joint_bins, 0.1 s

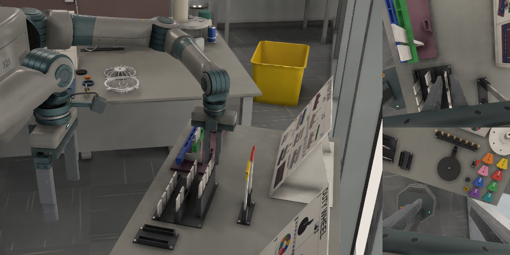R joints 105 79 -81 138 -70 103 -118, 362 -382 333, 0 0 -100, 0 -100 0, 128. L joints 81 33 -93 93 82 -83 -39, 638 168 103, 0 0 -100, 99 -17 0, 21. Torso joints 735. Base. Camera 682 -1197 921, -7 88 -46, 100 9 2

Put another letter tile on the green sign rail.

128 128 128 128 128 128 128 255 128 128 128 128 128 129 128 0 128 128 128 128
